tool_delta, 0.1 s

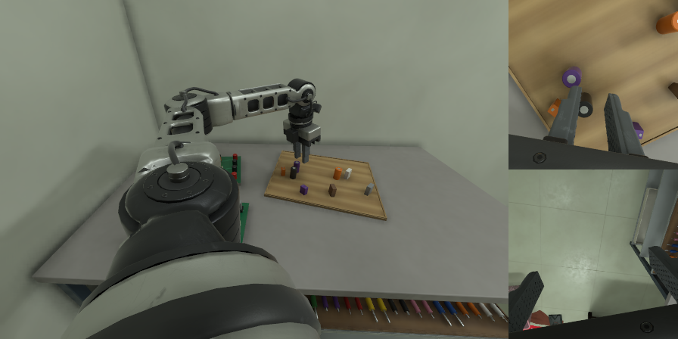R 358 34 -178, 0 100 0, -31 0 95, 110. L 155 321 564, 17 98 10, 53 0 -85, 26. Base. Head 72 33. Camera 408, 0 55 84, 100 0 0

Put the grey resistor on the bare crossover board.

L534552507501494494500
